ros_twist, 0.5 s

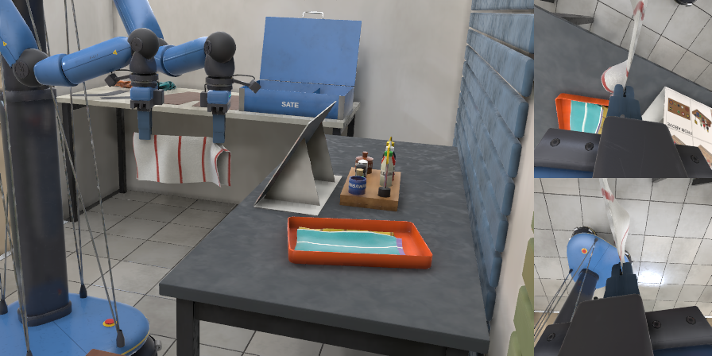R 501 56 244, 0 0 -100, 71 -71 0, 2. L 632 188 243, 0 0 -100, -71 70 -1, 2. Base. Camera 1727 -692 568, -69 66 -29, 68 73 4

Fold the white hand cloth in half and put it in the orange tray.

right_twist: {linear: {x: 0.000, y: 0.000, z: 0.000}, angular: {x: 0.00, y: 0.00, z: 0.00}}
right_gripper: {position: 0.002}
left_twist: {linear: {x: 0.000, y: 0.000, z: 0.000}, angular: {x: 0.00, y: 0.00, z: 0.00}}
left_gripper: {position: 0.000}
cmd_vel: {linear: {x: 0.134, y: 0.047}, angular: {z: -0.008}}
